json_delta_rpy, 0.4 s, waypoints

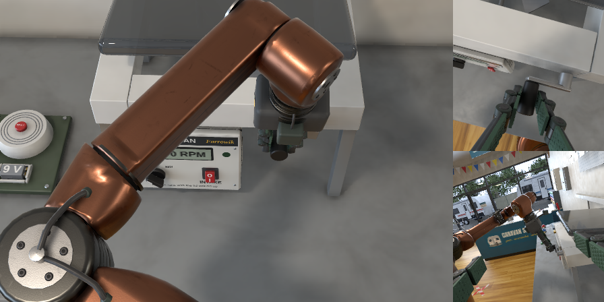R 525 -63 482, -13 99 -7, 99 13 -2, 138. L 537 333 264, 32 4 -95, 0 -100 -4, 26. Camera -46 387 1010, 60 3 -80, 4 -100 -1

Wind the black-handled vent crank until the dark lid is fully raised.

{"right": {"position": {"x": -1.4, "y": -0.7, "z": 0.1}, "rotation": {"roll": 0.1, "pitch": -0.1, "yaw": -0.1}}, "left": {"position": {"x": -1.2, "y": -65.9, "z": 54.1}, "rotation": {"roll": -0.6, "pitch": -0.3, "yaw": -0.1}, "grip": 0.11}}
